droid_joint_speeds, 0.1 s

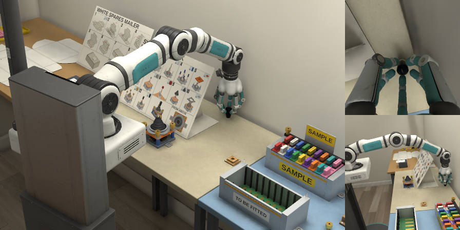R joints 4 74 46 2 57 79, 791 -43 845, 5 2 -100, 11 -99 -2, 36, tips 0 -26 146, 24 -8 146, 15 21 146, -15 21 146, -24 -8 146. Torso joints 746. Base. Camera -980 -1042 2034, 69 50 -52, 59 -81 0

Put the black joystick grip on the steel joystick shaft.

[0.00, 0.00, 0.00, 0.00, 0.00, 0.00, 0.82, 0.000, 0.010, -0.002, -0.009, 0.003, -0.001, -0.006, -0.009, -0.006, 0.000, -0.014, -0.006, 0.015, 0.003, -0.006, 0.000, 0.000, 0.000, 0.00]
